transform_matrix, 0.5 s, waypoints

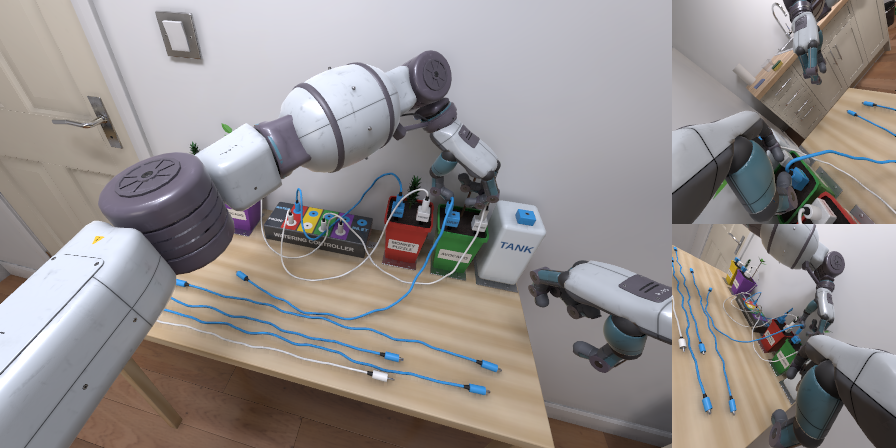R 671 -294 170, 24 0 -97, 78 59 20, 35, tips 23 20 140, 23 96 141, 9 54 93. L 907 -149 200, 14 -8 -99, 26 97 -5, 10, tips 26 -36 133, 26 -79 136, 8 -54 93. Base. Camera 334 -27 578, 74 18 -65, 25 -97 2
right matrix: -0.571 0.785 0.241 0.671 0.809 0.588 0.002 -0.294 -0.140 0.196 -0.971 0.170; gripper: 0.035; thumb: 0.023 0.020 0.140; index: 0.023 0.096 0.141; middle: 0.009 0.054 0.093
left matrix: -0.956 0.256 0.143 0.907 0.246 0.966 -0.084 -0.149 -0.160 -0.045 -0.986 0.200; gripper: 0.010; thumb: 0.026 -0.036 0.133; index: 0.026 -0.079 0.136; middle: 0.008 -0.054 0.093
base: 0.000 0.000 0.000

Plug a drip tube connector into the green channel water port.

right matrix: -0.571 0.785 0.240 0.672 0.809 0.588 0.002 -0.294 -0.139 0.195 -0.971 0.170; thumb: 0.022 0.020 0.140; index: 0.023 0.097 0.142
left matrix: -0.956 0.256 0.143 0.909 0.246 0.966 -0.084 -0.150 -0.159 -0.045 -0.986 0.195; gripper: 0.011; thumb: 0.024 -0.035 0.136; index: 0.026 -0.078 0.136; middle: 0.009 -0.055 0.093
